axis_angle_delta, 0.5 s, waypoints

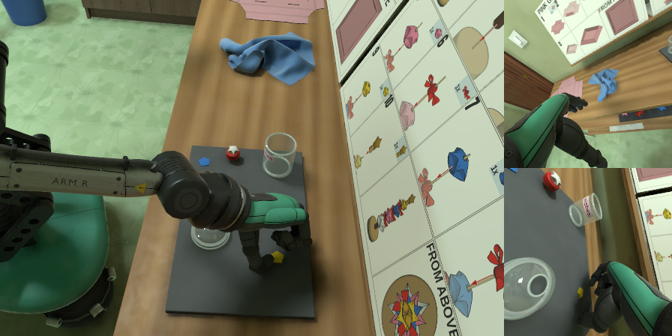R 533 -572 22, 20 -46 -87, 92 38 1, 16, tips 17 25 107, 17 69 108, 6 44 72, -10 40 63, -22 40 57. L 431 -8 208, 0 0 -100, -100 0 0, 96, tips 15 12 123, 21 -106 124, 4 -106 125, -13 -107 122, -28 -104 102. Camera 369 -799 538, 26 59 -76, 94 -33 6

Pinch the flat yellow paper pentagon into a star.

right position: 0.2 -0.1 0.0; rotation: -0.01 0.01 1.00 18.9; gripper: 1.6; thumb: 0.0 0.0 0.0; index: 0.0 0.0 0.0; middle: 0.0 0.0 0.2; ring: 0.0 0.0 0.2; little: 0.0 0.0 0.2
left position: 0.0 0.0 0.0
